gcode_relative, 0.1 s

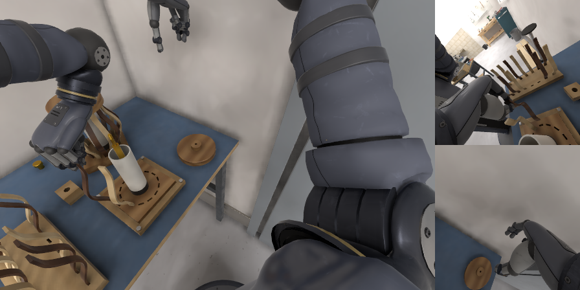R 625 -293 383, 0 0 -100, 34 -94 0, 72, tips 15 3 125, 24 90 126, 7 90 125, -10 40 66, -21 39 59. L 483 34 251, -4 8 -100, 44 -89 -9, 0, tips 15 -38 124, 16 -52 126, 6 -45 63, -10 -43 56, -22 -42 51. Base. Camera 112 -50 569, 53 -42 -73, -62 -79 0

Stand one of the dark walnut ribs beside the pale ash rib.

T2 G91 G1 X0.7 Y-2.1 Z-0.6
